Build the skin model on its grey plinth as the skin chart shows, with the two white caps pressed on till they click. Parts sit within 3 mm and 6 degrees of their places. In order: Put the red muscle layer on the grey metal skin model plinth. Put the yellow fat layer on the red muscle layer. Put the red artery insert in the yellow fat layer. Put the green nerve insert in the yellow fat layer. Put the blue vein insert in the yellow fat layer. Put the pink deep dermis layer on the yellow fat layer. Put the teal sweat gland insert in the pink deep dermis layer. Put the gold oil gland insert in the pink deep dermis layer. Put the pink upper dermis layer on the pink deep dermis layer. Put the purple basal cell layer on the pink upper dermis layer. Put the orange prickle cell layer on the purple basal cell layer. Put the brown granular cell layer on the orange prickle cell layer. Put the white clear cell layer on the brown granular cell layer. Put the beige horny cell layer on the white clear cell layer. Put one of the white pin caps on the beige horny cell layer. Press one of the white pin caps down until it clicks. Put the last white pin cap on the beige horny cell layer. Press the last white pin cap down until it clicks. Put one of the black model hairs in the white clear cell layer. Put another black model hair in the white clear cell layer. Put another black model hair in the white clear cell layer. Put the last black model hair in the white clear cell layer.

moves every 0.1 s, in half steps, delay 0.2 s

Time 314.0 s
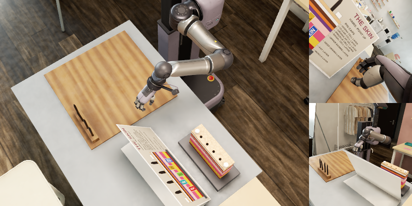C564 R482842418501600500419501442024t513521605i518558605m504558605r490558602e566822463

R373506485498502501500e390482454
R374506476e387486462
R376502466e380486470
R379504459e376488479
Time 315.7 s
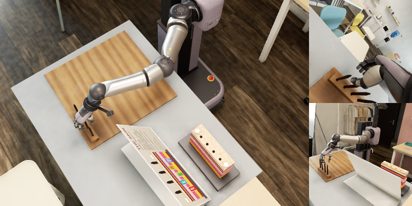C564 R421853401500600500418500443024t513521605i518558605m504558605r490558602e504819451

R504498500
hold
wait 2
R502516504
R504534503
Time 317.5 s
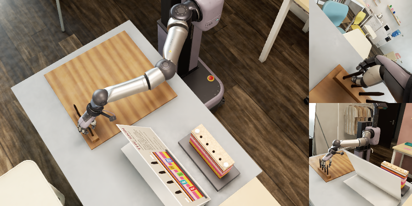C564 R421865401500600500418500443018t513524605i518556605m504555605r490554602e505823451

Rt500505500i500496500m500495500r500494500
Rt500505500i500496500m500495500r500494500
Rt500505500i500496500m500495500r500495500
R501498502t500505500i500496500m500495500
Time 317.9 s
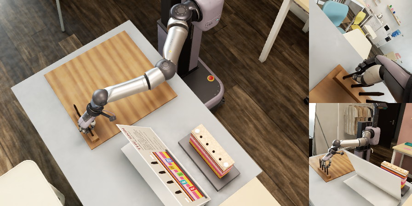C564 R421865401500600500418500443007t513530605i518551605m504550605r489547603e505823451

Rt500503499i500499500m500500499r500499500
Rt500507497i500498499m500500499
Rt501510496i499496498m500499499
Rt501508497
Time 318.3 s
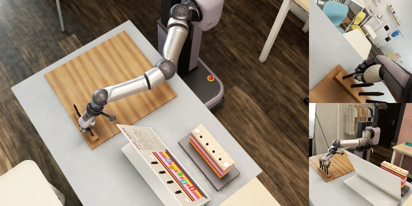C564 R421865401500600500418500443004t513532605i518549606m504547605r489543603e505823451

Ri499494498m500496498
Rt500504499i500496499m500497499
hold
hold
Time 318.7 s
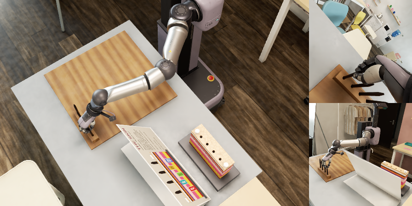C564 R421865401500600500418500443002t513534604i517550605m503548605r489543603e505823451

R501468502t500506498e494492501
R504438503e496482500
R513406507e506464499
R530394514e525460496
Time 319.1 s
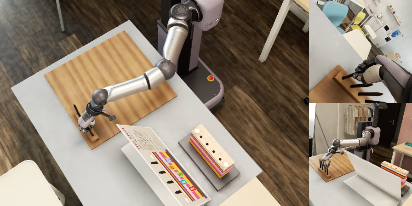C564 R421863401500600500418500443003t513533604i518549605m503547605r489543603e505823451

R559404523e560464489
R587424533e593476487
R609446540t500507498i499495499e614486490
R620462543e621498498
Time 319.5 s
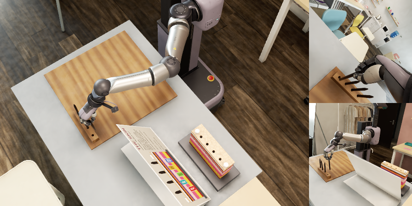C564 R428846403500600500418500443002t513533604i518549605m503547605r489543603e510817450

R623470541t500508498i500495498m500497499e619500508
R623472537502498499500e614506515
R625470532t501508497i500495498e610502524
R626470524e606508530
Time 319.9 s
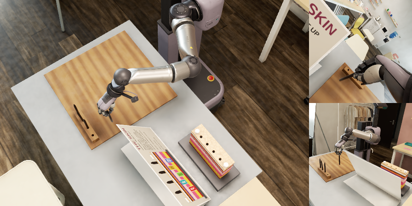C564 R448839410500600499418499443002t512533605i518549605m503547605r489543603e531815449

R628470516e597508535
R626468508e594508541
R627470497e583508542
R626468486e575508544
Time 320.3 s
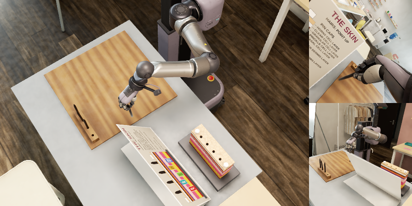C564 R467834413500600499418499443002t513534604i518549605m503547605r489543603e550816454

R623466476e563504542
R621468468e551506537
R618468458500498500500t500506498m501497498e538504530
R616468450t500507498e528494524
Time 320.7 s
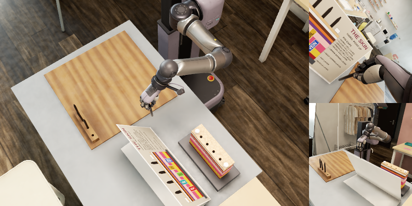C564 R492828410500600500418500443002t513534604i518549605m503547605r489543603e564817461

R612468441e513492511
R606468435
R601470429
R599470426499498498500
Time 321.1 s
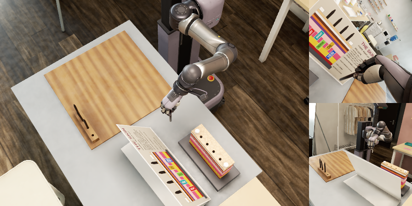C564 R512822400500600500418500442002t513533604i518549605m504547605r489543603e570817466

R596470425e468466478
R591472428
R574478439
R555482453
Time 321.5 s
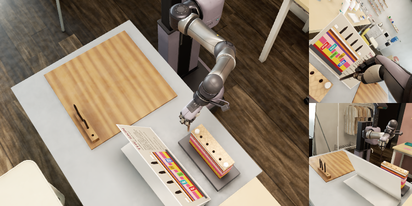C564 R530817387500600500419500442002t513533605i518549605m504547605r489543603e567812464

R530488475
R513492491
hold
hold
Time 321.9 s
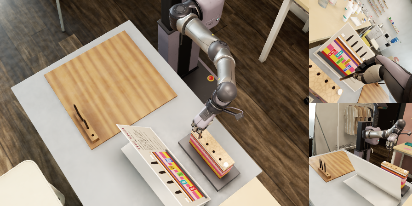C564 R539815379500600500419500442002t513533605i518549605m504547605r489543603e560806460

hold
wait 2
R498496505
hold
hold
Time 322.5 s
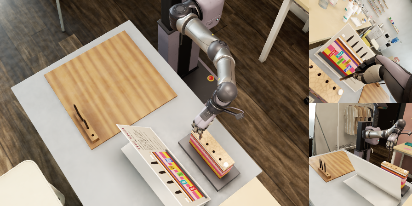C564 R539815378500600500419500441002t513533605i518549605m504547605r489543603e559805460

R500498504
hold
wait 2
B504501500
B517504500
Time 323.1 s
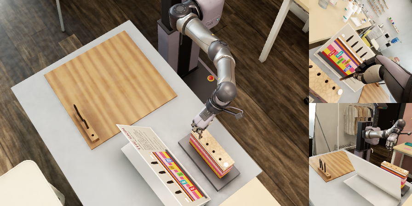C564 R539815379500600500419500441002t513533605i518549605m504547605r489543603e560806460

B532507501
B544510501
B547510501
B542509501
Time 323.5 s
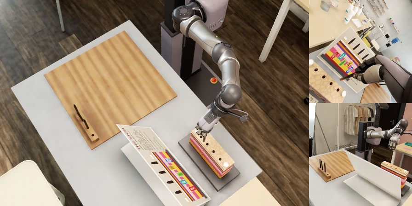C564 R545814373501600499419500441002t513533605i518549605m504547605r489543603e565806456

R497496506500500500500 B529506501
B513503500
hold
hold
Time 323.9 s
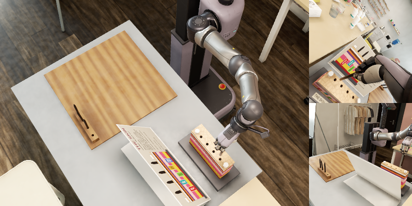C564 R559815361500600500419500441002t513533605i518549605m504547605r489543603e578806444

hold
hold
hold
hold
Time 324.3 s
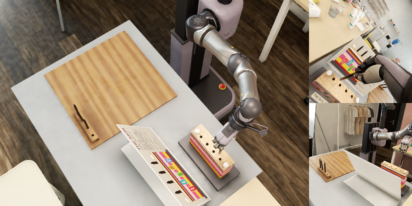C564 R557815362500600500419500441002t513533605i518549605m504547605r489543603e579806444

hold
R503508505
R506520503
R508526503
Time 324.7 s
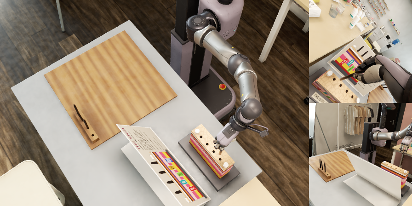C564 R558815362500600500419500441002t513533605i518549605m504547605r489543603e579806444

R506524503
hold
R502504504
hold
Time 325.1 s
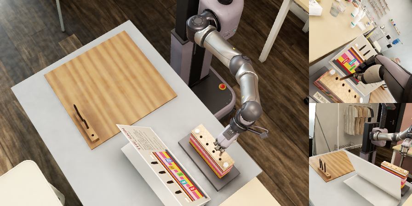C564 R559819362500600500419500441002t513533605i518549605m504547605r489543603e581808445

Rt501507498i499494498m500497499
hold
hold
R502508499
R503516494
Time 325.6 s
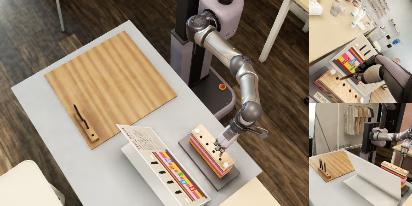C564 R559820362500600500419500441002t513533605i518548605m503547605r489543603e581809445

R505522493
R505520493
R504516498
R503512501
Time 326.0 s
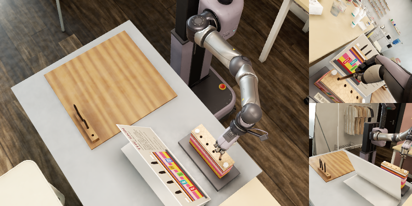C564 R559822361500600500419500441002t513533605i517548605m503547605r489543603e581810444

R502510504
R502508504
hold
hold
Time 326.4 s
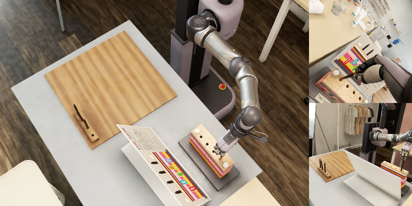C564 R560825360500600500419500441002t513533605i517548605m503547605r489543603e581811444

R499498503
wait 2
R502508508
R501518511
R503530510e514530506
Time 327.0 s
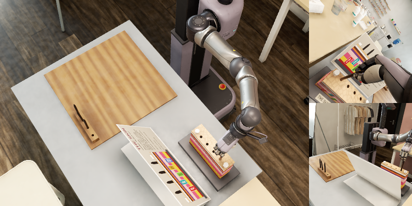C564 R559826360500600500419500441002t513533605i517548605m503547605r489543603e581812444

R501538506
R500542504
R502544504
R500544504
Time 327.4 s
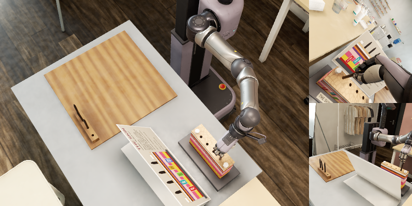C564 R560831361500600500419500441002t513533605i517548605m503547605r489543603e584816445

R502542504
R502536504
R499528503
R499516503
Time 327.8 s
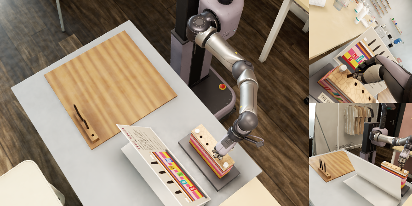C564 R560839361500600500419500441002t513533605i517548605m503547605r489543603e586821447

hold
hold
hold
Rt500506498i500496499m500498500
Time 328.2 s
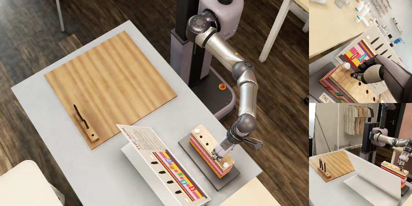C564 R560843361500600500419500441002t513533605i517548605m503547605r489543603e587823447

Rt500502500i500499500m500499500
Rt500499500i500501500m500501500r500501500
Rt500498500i500502500m500502500r500503500
Rt500497500i500503500m500504500r500504500
Rt500496500i500504500m500505500r500505500
Rt500492500i500507500m500507500r500508499
Ri500504500m500505500r500507499
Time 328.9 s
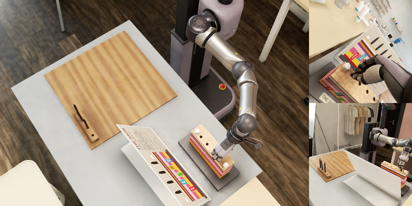C564 R560843361500600500419500441007t513530605i518551605m503549606r489545603e587823447

Rr500507500
hold
hold
hold
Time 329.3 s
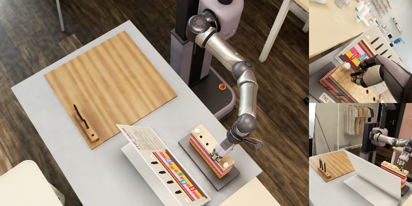C564 R560843361500600500419500441020t513523605i518556605m503556605r489555602e587823447

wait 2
R496468509e498492501
R488446520t500498500i500502500m500502500r500502500e502484499
R464448548
R442474578r500502500
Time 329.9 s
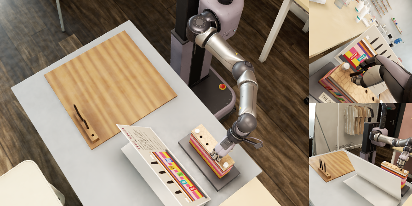C564 R559841362500600500419500441020t513523605i518556605m503556605r489556602e587823447

R426496600e546528544
R418506606e541530544
R416508607e533522537
R415510605e525514530
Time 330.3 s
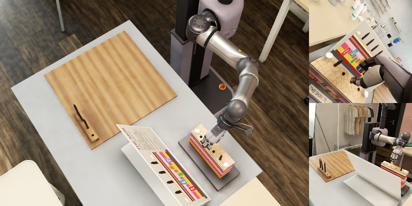C564 R549837375500600499419500441024t512521605i518558605m503558606r489558602e592823452

R412510603e515512519
R408510600e507508510
R403510594e495504494
R400510589e487496484
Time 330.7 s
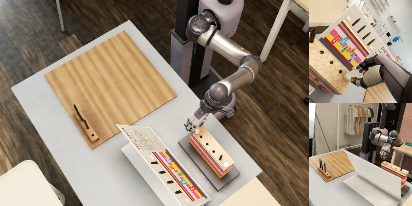C564 R534838393500600499419500441024t512521605i518558605m503558606r489558602e597827458

R393510581e472492467
R390512574501502502500e459488456
R383512566e443484444
R381510558e432476439
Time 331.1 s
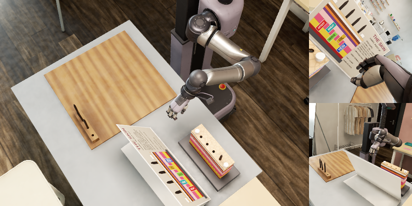C564 R516841408500600500419500441024t512521605i518558605m503558606r489558602e595826456

R378510548e418474434
R375510541500502500500e407476434
R373512528e391476438
R371510520e381476445
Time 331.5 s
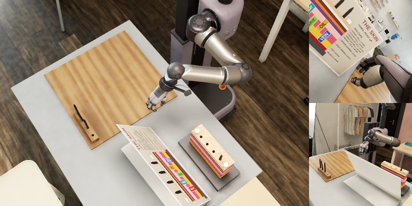C564 R497843417500600500419500442024t512521605i518558605m503558606r489558602e584823445

R370510510e379480455
R369510503e378486465
R368510494e374488476
R369510487e375488486
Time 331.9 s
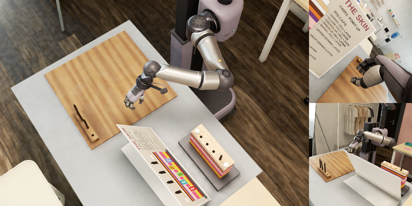C564 R471845421501600501418501442024t512521605i518558605m503558606r489558602e563818435

R372508479e378494496
R373508474498502501500
R375508468
R376508466
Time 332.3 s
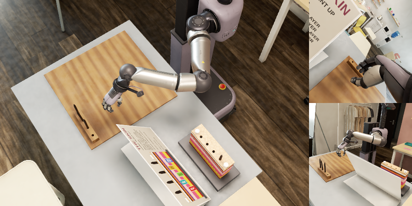C564 R448847418501600501418501442024t512521605i518558605m503558606r489558602e541816432

R376508466e374506539
R383510466
R410518475
R442522483
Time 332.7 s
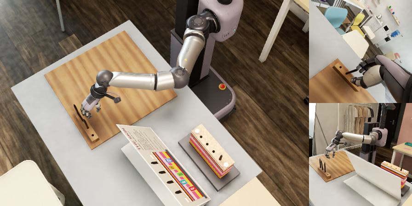C564 R425849413501600501418501443024t512521605i518558605m503558606r489558602e518815436

R472516490
hold
R501500497
hold
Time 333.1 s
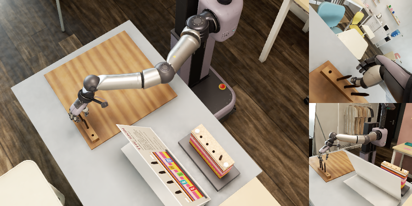C564 R414853410501600500418501443024t512521605i518558605m503558606r489558602e504817443

hold
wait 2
R504500498
hold
hold
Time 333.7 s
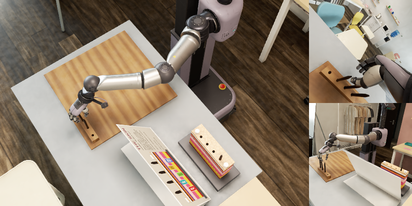C564 R415853410500600500418500443024t512521605i518558605m503558606r489558602e504817443

hold
R505514504501502502500
R506532508
R505544506
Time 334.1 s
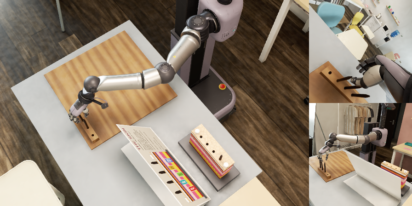C564 R415853409500600500418500443024t512521605i518558605m503558606r489558602e504817443

R505546504
R503540501
R501534502
R501522502
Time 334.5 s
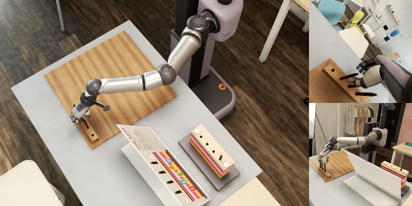C564 R415860410500600500418500443024t512521605i518558605m503558606r489558602e506819442

R502510504
hold
Rt500506500i500495500m500495500r500496500
Rt500507500m500494500r500495500
